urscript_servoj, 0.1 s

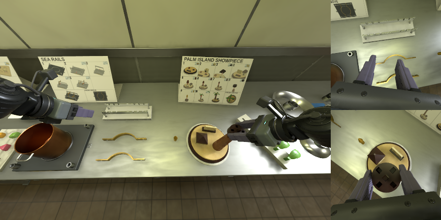R joints 139 80 -112 136 -74 17 -72, 398 -280 238, 35 33 -88, 69 -73 0, 56. L joints 141 67 -114 123 -77 13 -51, 468 303 284, 43 -15 -89, -33 -94 0, 43. Torso joints 553. Base. Camera 231 -2 634, 56 -1 -83, -2 -100 0
servoj([2.4193, 1.3953, -1.9626, 2.3733, -1.2836, 0.2927, -1.2485]) # right
rq_move(102) # right
servoj([2.4652, 1.1637, -1.9923, 2.1507, -1.3443, 0.2263, -0.8888]) # left
rq_move(137) # left
set_torso([0.553])
set_base([0.000, 0.000, 0.0000])

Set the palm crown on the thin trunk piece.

servoj([2.4060, 1.4009, -1.9673, 2.3818, -1.2755, 0.2725, -1.2436]) # right
rq_move(116) # right
